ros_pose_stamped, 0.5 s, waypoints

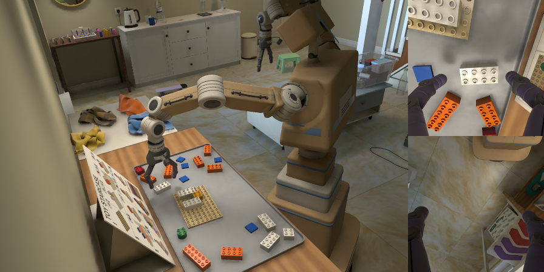R 349 -213 272, 0 0 -100, 0 100 0, 126, tips 0 -74 146, 0 74 147. L 392 606 56, -1 0 -100, 36 93 0, 81, tips 0 49 146, 0 -48 146. Base. Camera -359 1306 814, 53 -69 -50, -82 -57 -8
right_pose: {position: {x: 0.3491, y: -0.2132, z: 0.2718}, orientation: {x: 0.000, y: -1.000, z: 0.000, w: 0.000}}
right_gripper: {position: 0.1261}
right_thumb: {thumb_x: 0.0000, thumb_y: -0.0744, thumb_z: 0.1461}
right_index: {index_x: 0.0000, index_y: 0.0737, index_z: 0.1467}
left_pose: {position: {x: 0.3918, y: 0.6064, z: 0.0558}, orientation: {x: -0.183, y: -0.983, z: 0.001, w: 0.005}}
left_gripper: {position: 0.0811}
left_thumb: {thumb_x: 0.0000, thumb_y: 0.0493, thumb_z: 0.1458}
left_index: {index_x: 0.0000, index_y: -0.0484, index_z: 0.1462}
base: {forward: 0.0000, left: 0.0000, turn_left: 0.000}

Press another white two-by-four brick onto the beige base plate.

right_pose: {position: {x: 0.3485, y: -0.2131, z: 0.2720}, orientation: {x: 0.000, y: -1.000, z: -0.001, w: 0.000}}
right_index: {index_x: 0.0000, index_y: 0.0736, index_z: 0.1468}
left_pose: {position: {x: 0.4046, y: 0.6085, z: 0.0495}, orientation: {x: -0.170, y: -0.985, z: 0.002, w: -0.001}}
left_gripper: {position: 0.0814}
left_thumb: {thumb_x: 0.0000, thumb_y: 0.0495, thumb_z: 0.1458}
left_index: {index_x: 0.0000, index_y: -0.0486, index_z: 0.1462}
base: {forward: 0.0002, left: -0.0001, turn_left: -0.001}
